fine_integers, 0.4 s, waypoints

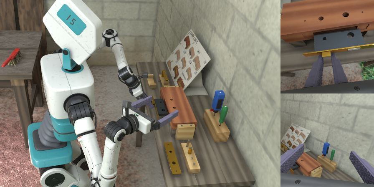R 353 -388 1181, 91 41 -7, 41 -91 6, 128. L 487 -28 890, 58 -14 -80, -23 -97 1, 22. Base. Camera -142 -1247 1944, 34 74 -58, 93 -37 7
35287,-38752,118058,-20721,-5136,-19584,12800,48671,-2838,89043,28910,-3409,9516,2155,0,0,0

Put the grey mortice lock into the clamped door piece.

35249,-38755,118130,-20714,-5142,-19592,12800,50050,-2972,89096,28970,-3356,9482,32,1,-1,2
